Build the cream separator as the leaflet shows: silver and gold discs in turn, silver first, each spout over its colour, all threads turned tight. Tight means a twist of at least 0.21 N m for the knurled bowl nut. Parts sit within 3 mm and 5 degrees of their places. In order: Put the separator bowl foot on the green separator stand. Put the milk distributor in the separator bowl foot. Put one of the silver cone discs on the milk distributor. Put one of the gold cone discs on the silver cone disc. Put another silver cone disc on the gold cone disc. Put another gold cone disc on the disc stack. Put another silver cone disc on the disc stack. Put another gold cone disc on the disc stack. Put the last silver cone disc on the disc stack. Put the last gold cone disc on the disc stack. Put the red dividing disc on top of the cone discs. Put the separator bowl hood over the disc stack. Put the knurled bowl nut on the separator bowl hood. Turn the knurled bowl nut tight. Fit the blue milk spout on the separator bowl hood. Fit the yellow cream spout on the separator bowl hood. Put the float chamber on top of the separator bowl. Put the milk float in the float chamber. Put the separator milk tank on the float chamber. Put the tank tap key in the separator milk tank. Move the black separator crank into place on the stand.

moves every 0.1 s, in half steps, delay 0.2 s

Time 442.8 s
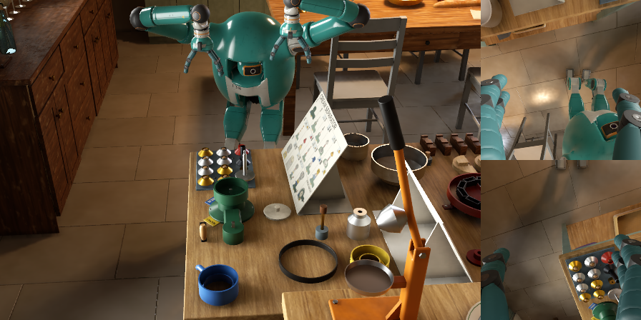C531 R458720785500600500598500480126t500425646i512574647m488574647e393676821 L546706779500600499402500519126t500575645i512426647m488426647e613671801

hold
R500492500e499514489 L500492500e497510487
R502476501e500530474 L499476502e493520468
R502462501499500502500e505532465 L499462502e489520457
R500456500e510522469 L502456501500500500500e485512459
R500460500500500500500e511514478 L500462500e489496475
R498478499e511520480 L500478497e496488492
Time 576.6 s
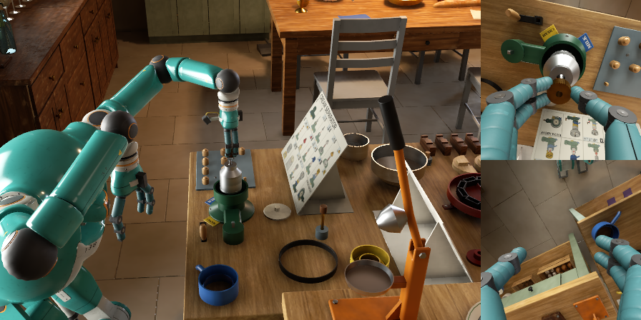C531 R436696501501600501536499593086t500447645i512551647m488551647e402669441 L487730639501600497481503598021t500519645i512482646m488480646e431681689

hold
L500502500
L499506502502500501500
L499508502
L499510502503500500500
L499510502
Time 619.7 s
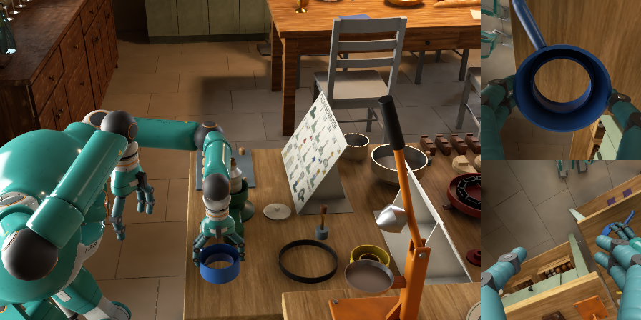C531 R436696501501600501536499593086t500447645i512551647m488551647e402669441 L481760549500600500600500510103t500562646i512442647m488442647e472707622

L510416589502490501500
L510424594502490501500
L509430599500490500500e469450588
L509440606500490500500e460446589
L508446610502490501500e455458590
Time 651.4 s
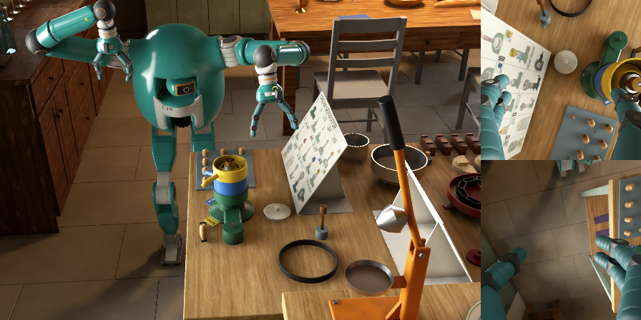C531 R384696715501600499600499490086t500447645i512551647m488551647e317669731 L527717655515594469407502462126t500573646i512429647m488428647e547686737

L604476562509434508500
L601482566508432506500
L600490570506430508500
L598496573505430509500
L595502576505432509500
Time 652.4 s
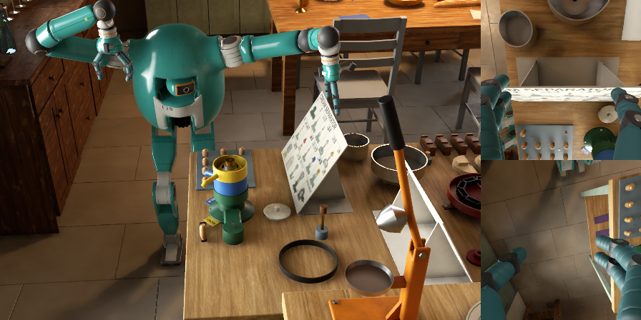C531 R384696715501600499600499490086t500447645i512551647m488551647e317669731 L579714695515599502508501400126t500573646i512429647m488428647e561682761

L574560587496438507500
L566570583496442507500
L557584576495446509500
L551596568495450506500
L541608557495456503500
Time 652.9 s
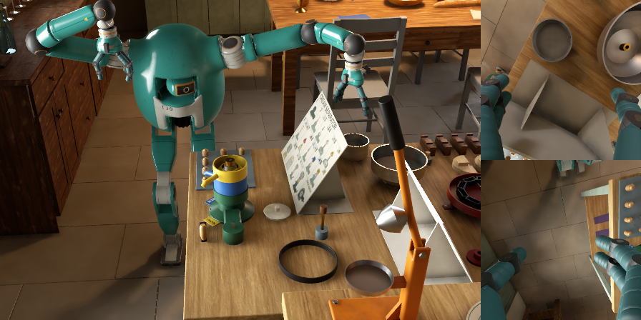C531 R384696715501600499600499490086t500447645i512551647m488551647e317669731 L599730718504600505561501421126t500573646i512429647m488428647e566680781

L530614545495464503500
L520610529497478503500
L512600517499490502500
L505572507
L500544503
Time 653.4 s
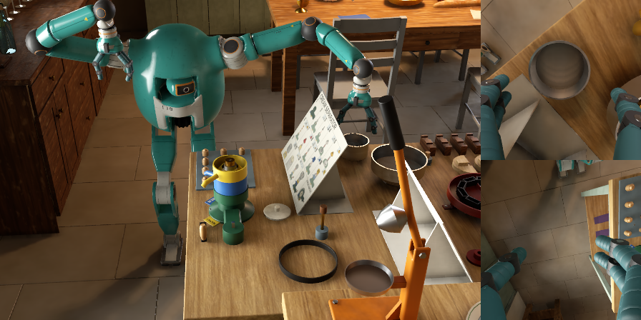C531 R384696715501600499600499490086t500447645i512551647m488551647e317669731 L607758730500600501583501444126t500573646i512429647m488428647e566679788

L500520500
hold
hold
hold
L497516500t500492500i500508500m500508500
L496532502t500488500i500512500m500512500
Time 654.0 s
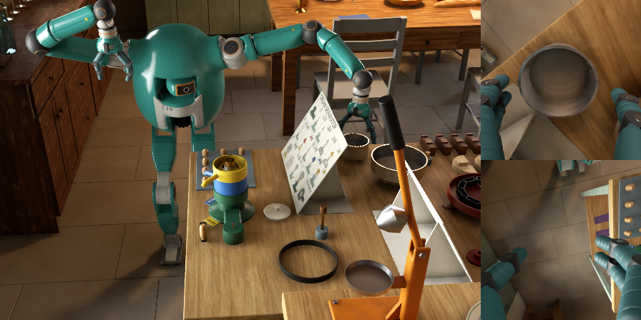C531 R384696715501600499600499490086t500447645i512551647m488551647e317669731 L607767730500600501583501444126t500573646i512429647m488428647e567682786

L496536502i500511500m500511500
L499530502t500492499i500511499m500511499
L499518502t500496500i500498500m500499500
Lt500498502i500504501m500504501
L500502500t500489504i500510502m500509502
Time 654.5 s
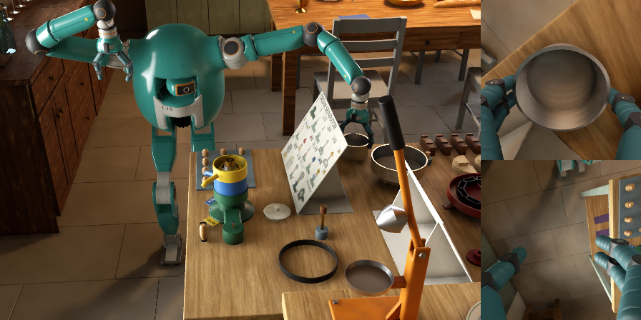C531 R384696715501600499600499490086t500447645i512551647m488551647e317669731 L607774731500600501583501444105t500563645i512441646m488441646e567684784

Lt500482503i500518502m500517502
Li500516502m500515502
Lt500479501i500519501m500518501
hold
L500498500
L500484500
L501462498
L500430497
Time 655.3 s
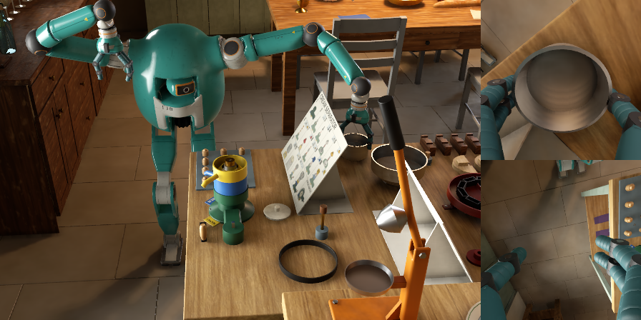C531 R384696715501600499600499490086t500447645i512551647m488551647e317669731 L606774731500600501583501444103t500562647i512442647m488442647e567684784

L495402493
L492384488
L488378480
L484376472
L478378464500500500500
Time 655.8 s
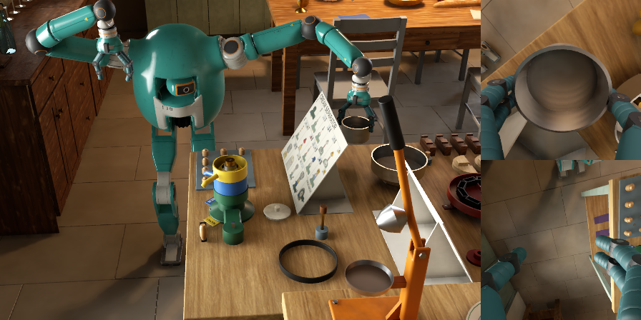C531 R384696715501600499600499490086t500447645i512551647m488551647e317669731 L605751729500600501583501444103t500562646i512442647m488442647e566678789

L470384455
L465390448
L457398442
L450408438
L452432448e488506436
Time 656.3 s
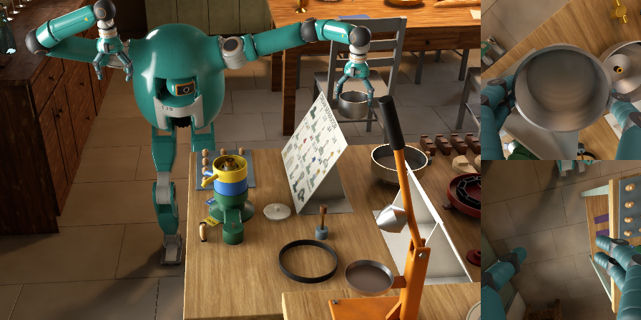C531 R384696715501600499600499490086t500447645i512551647m488551647e317669731 L599722719500600501583500444103t500562646i512442647m488442647e566679783

L458456460e486488457
L463464467e484476469
L463466467e483474470
L442466460498502499500e483472473
L416472454e483476476
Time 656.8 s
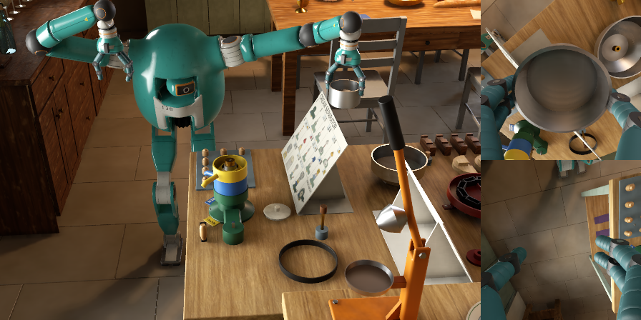C531 R384696715501600499600499490086t500447645i512551647m488551647e317669731 L587705705500600501583501445103t500562646i512442647m488442647e563679768

L396488466e492484488
L386512487
L389534515
L392546533
L397552547500498503500
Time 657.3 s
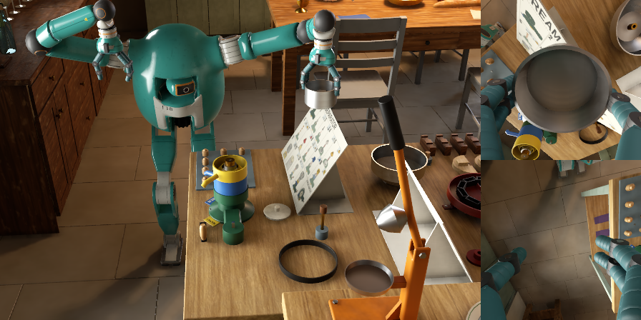C531 R384696714501600499600499490086t500447645i512551647m488551647e317669731 L562703697501600500583499444103t500562646i512442647m488442647e560674764

L397552555
L398548561
L397542562
L392528561
L390512557
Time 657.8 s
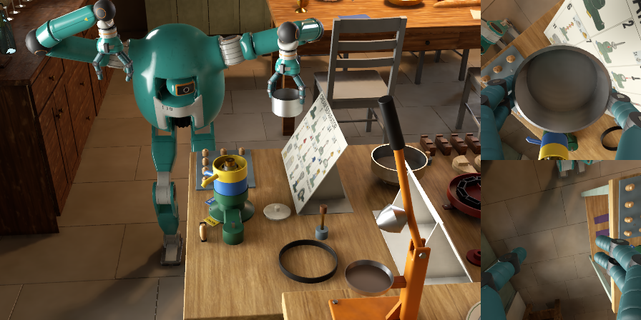C531 R384696715501600499600499490086t500447645i512551647m488551647e317669731 L535716710501600500583499444103t500562646i512442647m488442647e564677775

L395488546502500501500
L406468529e483480455
L432462514
L459468505
L480482502
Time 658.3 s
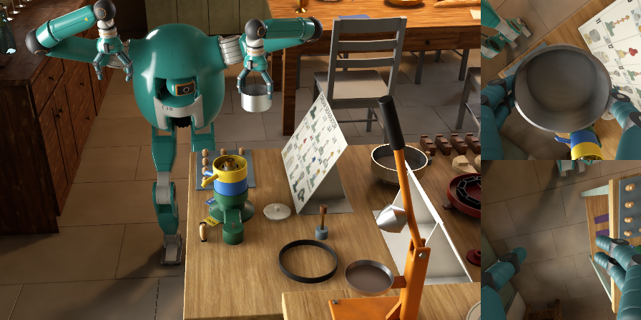C531 R384696715501600499600499490086t500447645i512551647m488551647e317669731 L508715722501600500583499444103t500562646i512442647m488442647e562674771

L493492499
hold
hold
hold
B500500495
B500500484
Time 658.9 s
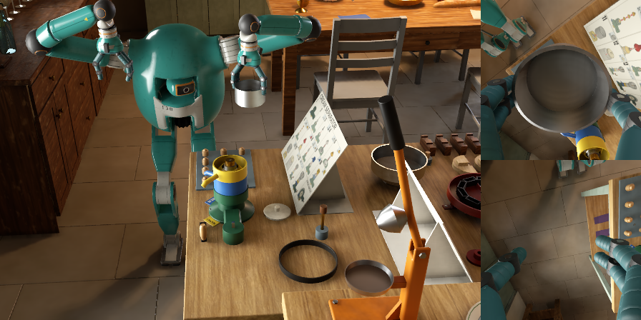C531 R384696715501600499600499490086t500447645i512551647m488551647e317669731 L504712722500600500583500444103t500562646i512442647m488442647e560672766

B500501470
B500501456
B500501444
B501501435
B501502429
